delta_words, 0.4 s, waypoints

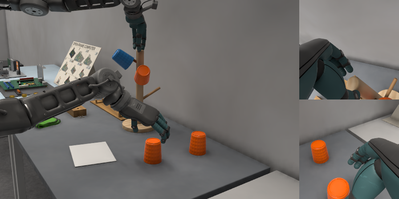R 10 354 897, 17 87 47, 94 0 -35, 82, tips 15 -2 124, 21 95 126, 4 95 126, -13 96 121. L -34 136 1219, 0 100 1, -13 1 -99, 38, tips 16 -22 124, 21 -74 125, 4 -76 125, -12 -76 122. Base. Camera 1262, 1 27 96, 100 -2 0

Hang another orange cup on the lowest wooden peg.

R right 8 down 49 away 21 tipaway 0 open 1t500500500m500500500r500500500 L down 19 away 1 tipaway 0 open 5t500504500i500499501m500499501r500500500 B500500500
